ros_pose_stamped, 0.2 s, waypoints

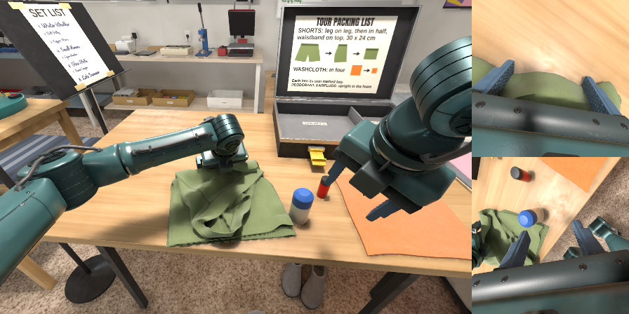R 367 -161 943, 34 0 -94, -68 -69 -24, 69. L 595 96 797, 47 17 -86, 35 -94 1, 110. Base. Head 5 36. Camera 117 8 1191, 81 7 -59, 9 -100 0
right_pose: {position: {x: 0.3671, y: -0.1612, z: 0.9431}, orientation: {x: -0.906, y: 0.387, z: -0.160, w: 0.067}}
right_gripper: {position: 0.0688}
left_pose: {position: {x: 0.5955, y: 0.0962, z: 0.7973}, orientation: {x: -0.950, y: -0.175, z: -0.256, w: 0.043}}
left_gripper: {position: 0.1096}
base: {forward: 0.0000, left: 0.0000, turn_left: 0.000}
head: {pan: 0.089, tilt: 0.629}

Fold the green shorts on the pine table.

right_pose: {position: {x: 0.3671, y: -0.1612, z: 0.9432}, orientation: {x: -0.906, y: 0.387, z: -0.160, w: 0.067}}
left_pose: {position: {x: 0.5917, y: 0.0968, z: 0.7973}, orientation: {x: -0.954, y: -0.152, z: -0.255, w: 0.037}}
left_gripper: {position: 0.1097}
base: {forward: -0.0001, left: 0.0000, turn_left: 0.000}
